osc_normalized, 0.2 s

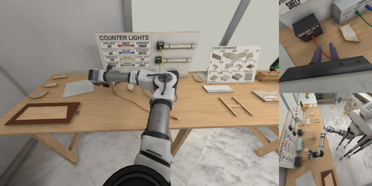R 881 143 79, 69 -23 -69, -32 -95 -1, 26. Base. Head -4 41. Camera 254 -6 511, 75 -5 -66, -7 -100 0

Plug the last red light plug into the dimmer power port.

[-0.139, -0.176, 0.023, 0.000, 0.004, -0.237, 0.54, 0.000, 0.000, 0.000, 0.000, 0.000]
